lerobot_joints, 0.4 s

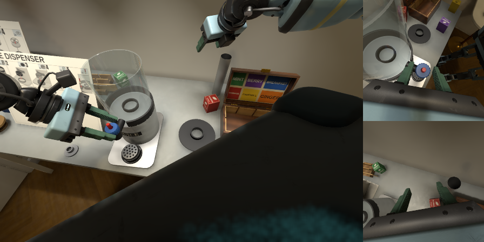R joints 148 66 -119 118 -107 67 62, 536 -351 280, 58 -6 -81, -12 -99 -1, 65. L joints 117 39 -97 109 -59 57 -50, 420 39 213, -21 -60 -77, -94 33 0, 48. Torso joints 444. Base. Camera 154 -34 544, 49 -27 -83, -48 -88 0
{"right_j1.pos": 147.6, "right_j2.pos": 66.4, "right_j3.pos": -119.3, "right_j4.pos": 118.4, "right_j5.pos": -107.2, "right_j6.pos": 67.4, "right_j7.pos": 61.9, "right_grip.pos": 59, "left_j1.pos": 116.6, "left_j2.pos": 39.3, "left_j3.pos": -96.6, "left_j4.pos": 109.2, "left_j5.pos": -59.2, "left_j6.pos": 56.6, "left_j7.pos": -49.7, "left_grip.pos": 44, "t1.pos": 444.3, "forward.pos": 0.0, "left.pos": 0.0, "turn_left.pos": 0.0}

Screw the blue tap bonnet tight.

{"right_j1.pos": 147.6, "right_j2.pos": 66.4, "right_j3.pos": -119.3, "right_j4.pos": 118.5, "right_j5.pos": -107.3, "right_j6.pos": 67.4, "right_j7.pos": 62.0, "right_grip.pos": 59, "left_j1.pos": 116.6, "left_j2.pos": 39.7, "left_j3.pos": -96.3, "left_j4.pos": 109.0, "left_j5.pos": -58.9, "left_j6.pos": 57.1, "left_j7.pos": -50.2, "left_grip.pos": 44, "t1.pos": 444.3, "forward.pos": 0.1, "left.pos": 0.1, "turn_left.pos": 0.0}
